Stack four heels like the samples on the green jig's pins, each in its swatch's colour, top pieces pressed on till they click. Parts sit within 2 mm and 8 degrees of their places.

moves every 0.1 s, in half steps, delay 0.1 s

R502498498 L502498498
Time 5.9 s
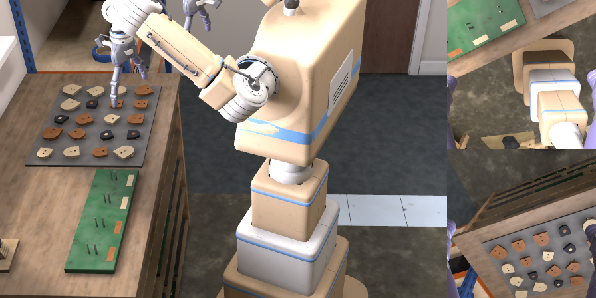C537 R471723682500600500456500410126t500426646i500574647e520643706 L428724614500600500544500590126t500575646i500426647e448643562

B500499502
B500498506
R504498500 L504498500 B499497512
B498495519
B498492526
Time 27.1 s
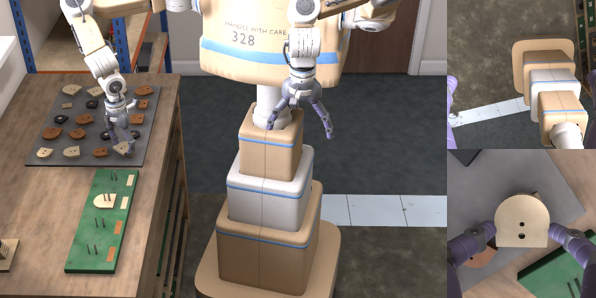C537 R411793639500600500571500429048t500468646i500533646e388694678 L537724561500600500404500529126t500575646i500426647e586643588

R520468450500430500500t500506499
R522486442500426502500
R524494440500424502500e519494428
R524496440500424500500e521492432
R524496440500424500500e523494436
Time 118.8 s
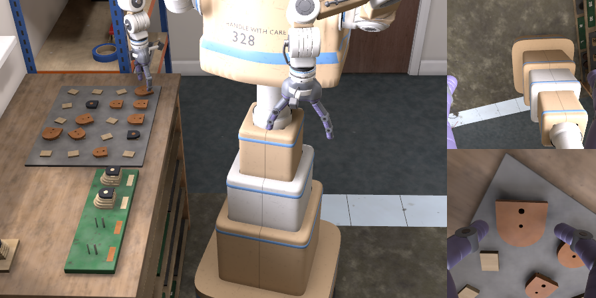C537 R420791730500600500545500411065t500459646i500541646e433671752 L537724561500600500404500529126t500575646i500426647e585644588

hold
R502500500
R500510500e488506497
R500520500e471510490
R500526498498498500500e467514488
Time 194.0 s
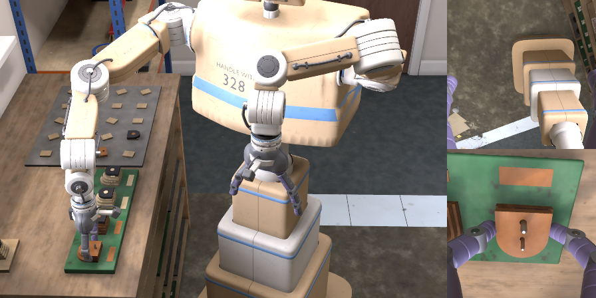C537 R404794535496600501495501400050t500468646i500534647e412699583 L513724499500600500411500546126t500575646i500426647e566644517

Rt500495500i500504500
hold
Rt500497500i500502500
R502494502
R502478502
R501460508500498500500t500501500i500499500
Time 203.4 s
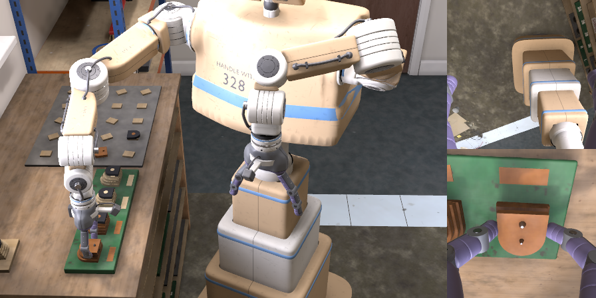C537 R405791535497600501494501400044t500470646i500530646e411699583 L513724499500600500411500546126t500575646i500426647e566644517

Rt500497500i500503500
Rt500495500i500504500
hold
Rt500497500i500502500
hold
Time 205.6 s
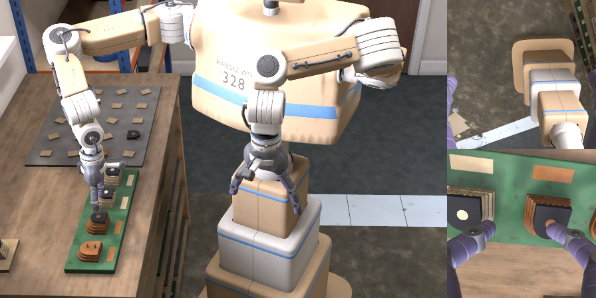C537 R406784571497600499503500400050t500466646i500533647e390689615 L513724499500600500411500546126t500575646i500426647e565643517

R504496634502490498500
R500498636502490498500
R490498635502490498500
R477496628502490498500
R463496627502490500500e547506649
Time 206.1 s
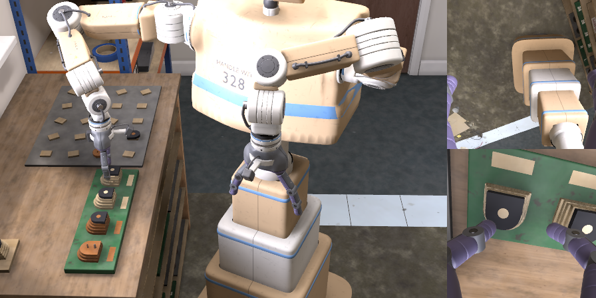C537 R405784606499600499512500401050t500466646i500533647e388690650 L513724499500600500411500546126t500575646i500426647e565643517

R455500624502492500500e562508636
R458512613500492500500e566506611
R465522599500494500500e558504580
R477530572
R491528541
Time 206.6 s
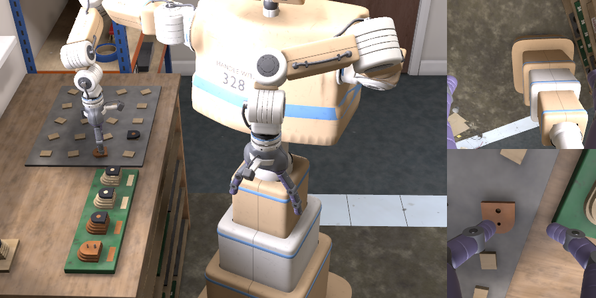C537 R396786635500600499519499402050t500466646i500533647e404692684 L513724499500600500411500546126t500575646i500426647e565644517

R497516518
R500504506
hold
hold
hold
hold
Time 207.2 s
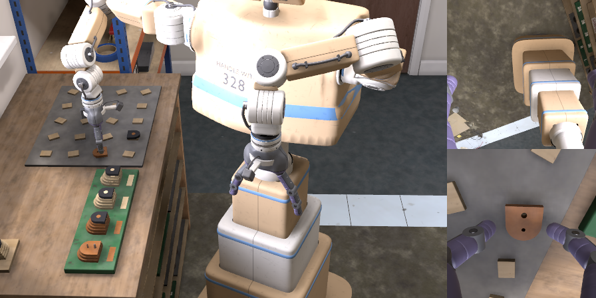C537 R394791643500600500520500402050t500466646i500533647e406692686 L513724499500600500411500546126t500575646i500426647e565644517

R504498498
R504498496
R502496498500498500500
hold
hold
R502510502
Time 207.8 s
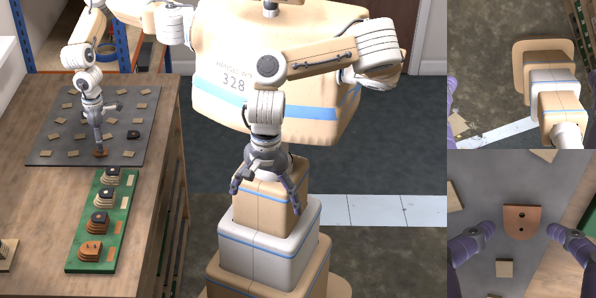C537 R394791642500600500521500402050t500466646i500533647e406692686 L513724499500600500411500546126t500575646i500426647e565644517

R502522500
R502526500
R502522500t500505500i500495500
R502514502
R502506502t500505500i500495500
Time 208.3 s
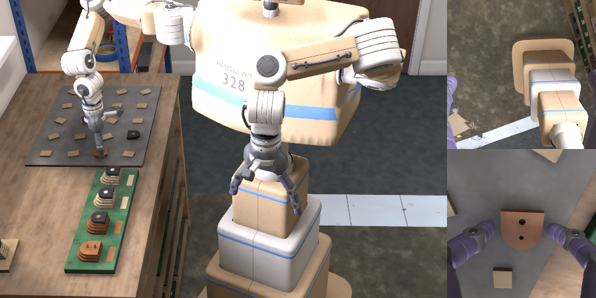C537 R394797642500600500520500402049t500467646i500533647e403692683 L513724499500600500411500546126t500575646i500426647e565644517

Rt500505500i500495500
Rt500505500i500495500
Rt500502499i500497499
R502494500t500505498i500491498
R502482500e498490500
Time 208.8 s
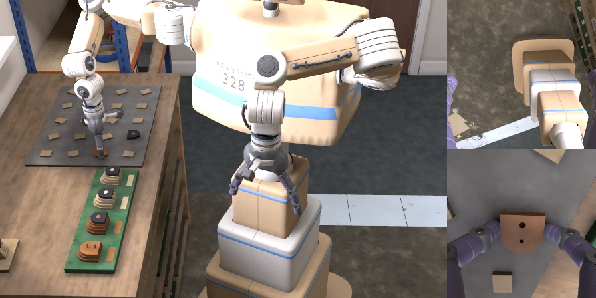C537 R393798642500600500521500402040t500472646i500528647e403692682 L513724499500600500411500546126t500575646i500426647e565644517

R504464498t500506499i500491498
R507442485
R509430465500504500500
R515448427500506500500
R520472392502508500500
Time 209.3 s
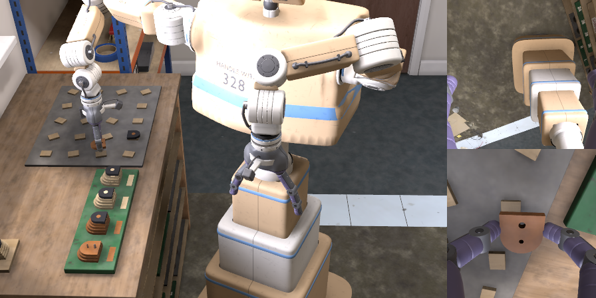C537 R395786637500600499519500402039t500472646i500527647e404690684 L513724499500600500411500546126t500575646i500426647e565644517

R523490376502510500500
R527496372500510500500
R527498374498510500500e455500359
R527496376498510500500
R523494376500510500500
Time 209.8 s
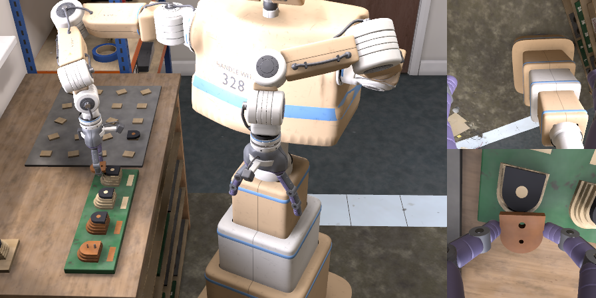C537 R400784604499600500510500401039t500472646i500527647e388691653 L513724499500600500411500546126t500575646i500426647e565644517

R525498374500510498500
R521498372498510500500
R517496372498508500500
R507496373498508500500e533498383
R495496374498510500500
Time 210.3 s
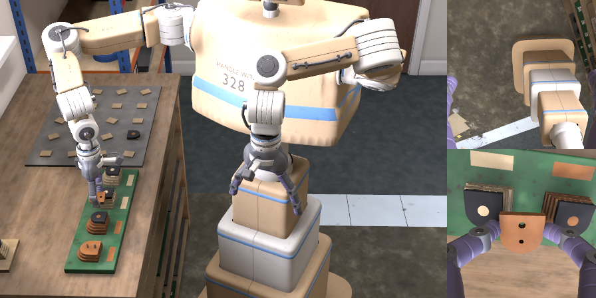C537 R404784570501600501502501400039t500472646i500527647e389691618 L513724499500600500411500546126t500575646i500426647e565644517

R483496379498510502500
R478498387498508502500
R477498407
R481496433498502502500
R487496455
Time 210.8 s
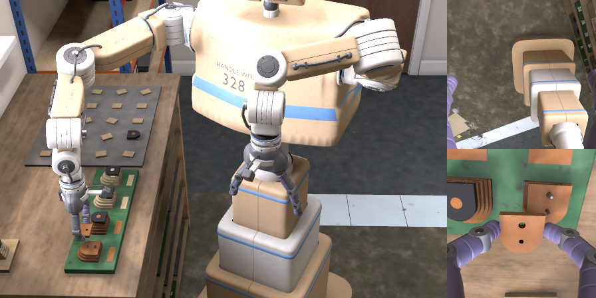C537 R399784541501600501495501400039t500472646i500527647e403692591 L513724499500600500411500546126t500575646i500426647e565644517

R492496473
R497496488
hold
hold
R502498504
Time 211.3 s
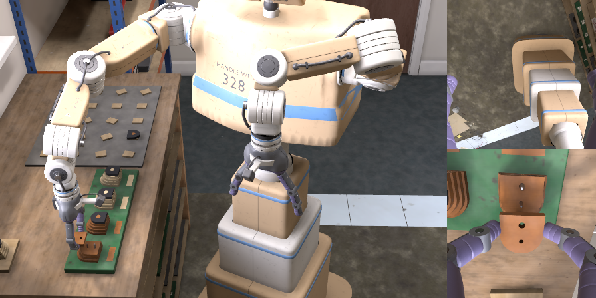C537 R397784535500600500494500400039t500472646i500527647e410693583 L513724499500600500411500546126t500575646i500426647e566644517

hold
hold
R510498503
R520498503500500502500
R530500504
R536504503500502502500
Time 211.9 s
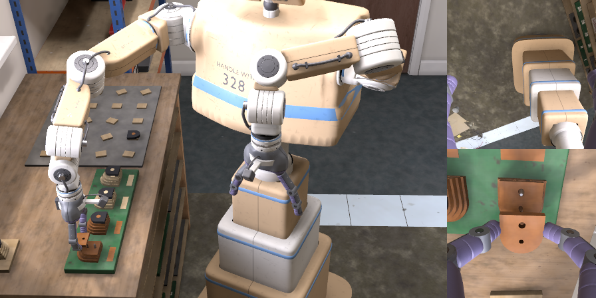C537 R399785535499600500494500400039t500472646i500527647e410694584 L513724499500600500411500546126t500575646i500426647e566644517

R532508504
R522510504
R512508503
R504508502
R502510502
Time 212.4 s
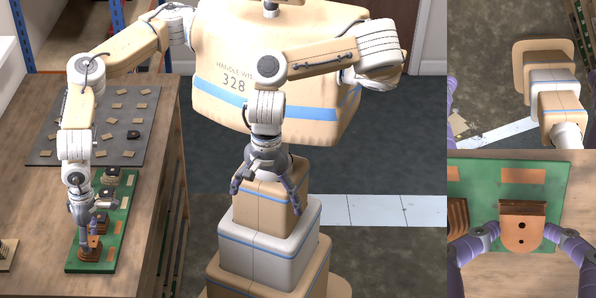C537 R405788535498600500494500400039t500472646i500527647e410695584 L513724499500600500411500546126t500575646i500426647e566644517

R502510504t500504499i500493499
R502506504t500501500i500498500
R502504504t500499500i500501500
Rt500497500i500503500
Rt500496500i500504500
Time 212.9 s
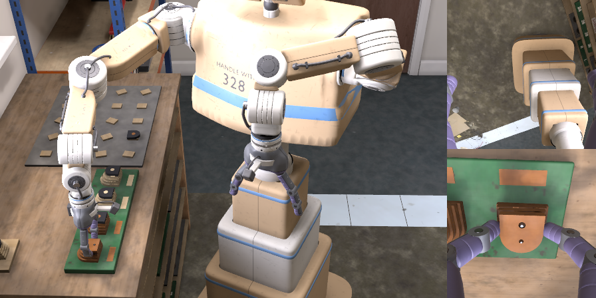C537 R405790535499600500494500400041t500471646i500529647e411697583 L513724499500600500411500546126t500575646i500426647e566644517

hold
Rt500497500
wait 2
R502496504
R502496506
hold
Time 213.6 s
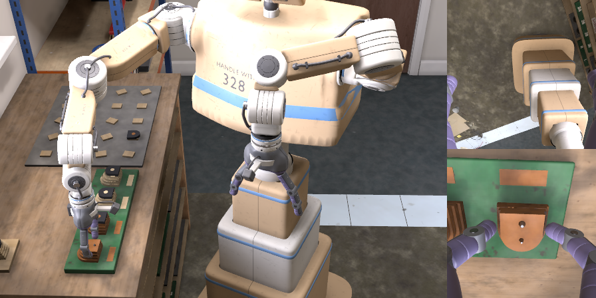C537 R405790535499600500494500400049t500467646i500532647e411697583 L513724499500600500411500546126t500575646i500426647e566644517

hold
hold
R503478508t500501500i500499500
R501462518
R500464556e453470546
R497478598500498500500
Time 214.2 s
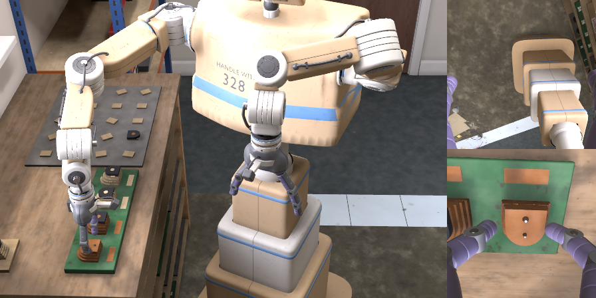C537 R405787536498600500494500400048t500467646i500532647e408695586 L513724499500600500411500546126t500575646i500426647e566644517

R495488627
R496494639500498500500
R496496641502498498500
R497498643502498498500
R496498641502498498500
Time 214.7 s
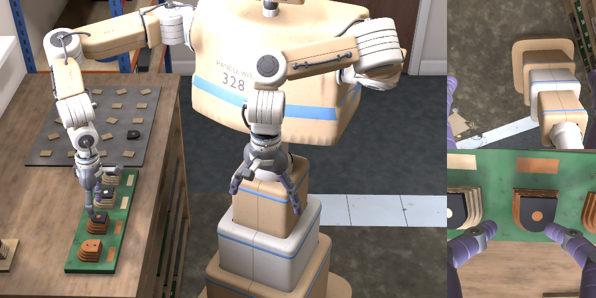C537 R404784564498600499495499400047t500468646i500531647e390692614 L513724499500600500411500546126t500575646i500426647e566644517

R496498639502496498500
R496498639
R498498637502498500500
R504496638502498500500
R510496636
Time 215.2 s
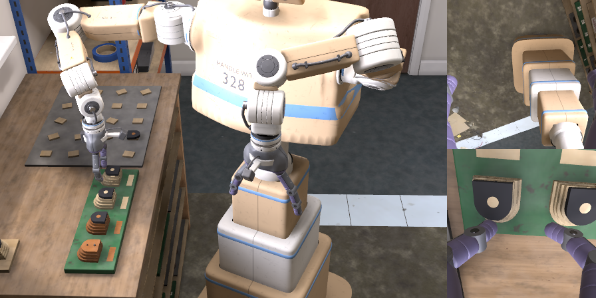C537 R402784604499600499498499400047t500468646i500531647e388692650 L513724499500600500411500546126t500575646i500426647e566644517

R518498637502498500500e563494640
R528498638e581496640
R538498634500498498500e604494635
R542498631e617486622
R539510625502498500500e626486601
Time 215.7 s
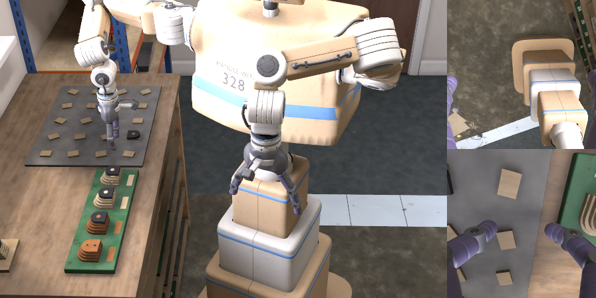C537 R408784640499600499500499400047t500468646i500531647e407690687 L513724499500600500411500546126t500575646i500426647e565644517

R534522610e616492574
R522530577e579506542
R509530545
R503518520
R503506508
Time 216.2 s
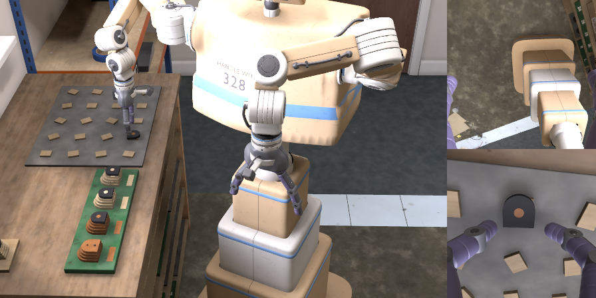C537 R415790664500600500501500400047t500468646i500531647e433689705 L513724499500600500411500546126t500575646i500426647e565644517

R502498502
hold
hold
hold
R502498498
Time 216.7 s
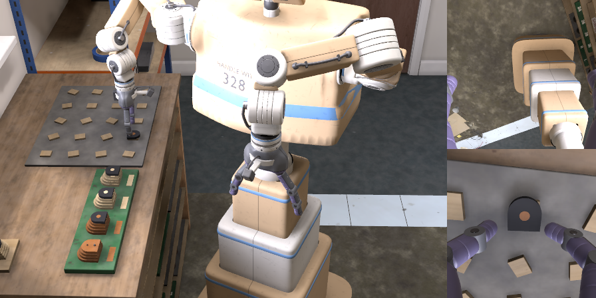C537 R415791665500600500501500400047t500468646i500531647e434690705 L513724499500600500411500546126t500575646i500426647e565644517

hold
R500496498
hold
hold
hold
R504510500
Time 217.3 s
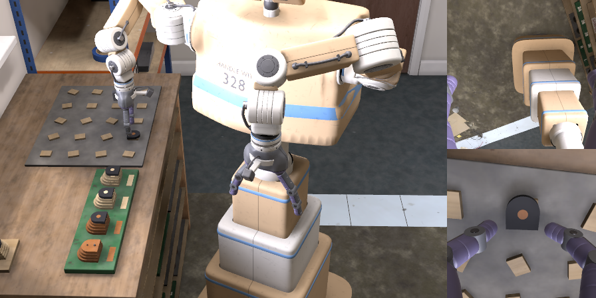C537 R415791664500600500501500400047t500468646i500531647e433690705 L513724499500600500411500546126t500575646i500426647e565644517

R504522500
R502526500
R502522500t500506500i500495500
R502514502
R504508500t500506500i500495500
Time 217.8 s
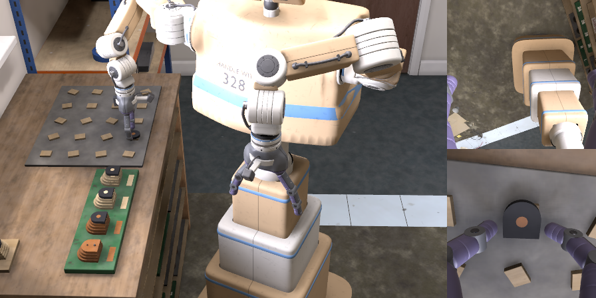C537 R415796664500600500501500400045t500469646i500530647e432693704 L513724499500600500411500546126t500575646i500426647e565644517

Rt500506500i500494500
R502498502t500503500
Rt500503499i500495499
R502494502t500506498i500491497
R502480502
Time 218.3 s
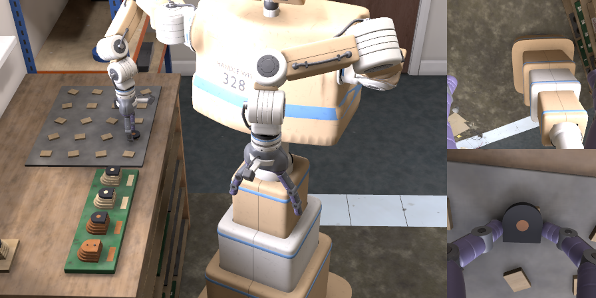C537 R415798664500600500501500400035t500474646i500526647e432694704 L513724499500600500411500546126t500575646i500426647e565644517

R502462498500498500500t500507498i500490497e500478504
R498440478500488500500e481470493
R493428454500472500500e452468479
R486448423500450500500
R482476399500432500500
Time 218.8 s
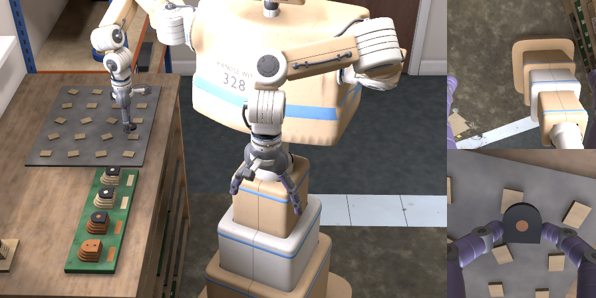C537 R413785658500600500515500401034t500475646i500525647e428688702 L513724499500600500411500546126t500575646i500426647e565644517

R480492389500422500500
R480496391500420500500
R480498395500422500500
R480498395500422500500
R480496391498420500500
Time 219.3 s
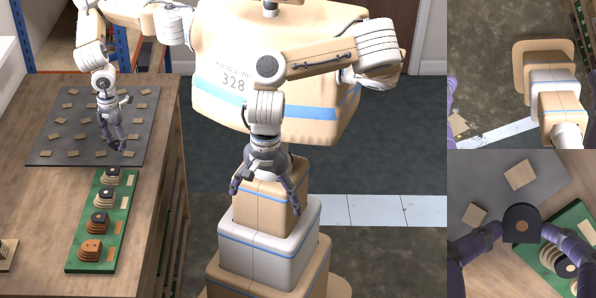C537 R407784629500600500575500434034t500475646i500525647e400690678 L513724499500600500411500546126t500575646i500426647e565644517

R480496391498420500500
R480498395500422500500
R480498393500420500500e473496384
R480496391498420500500
R480494393498422502500
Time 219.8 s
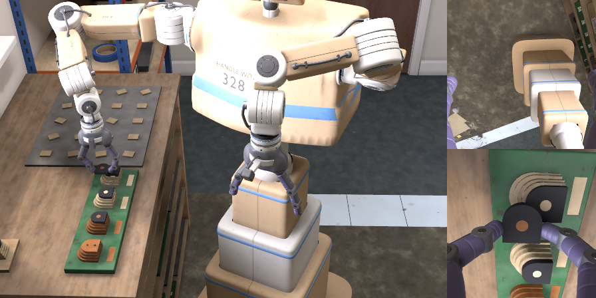C537 R401784603501600501600499494034t500475646i500525647e388691648 L513724499500600500411500546126t500575646i500426647e565644517

R490496396498422502500
R498496392498420502500
R508498395498422500500
R516498395498422500500
R528496396498420502500
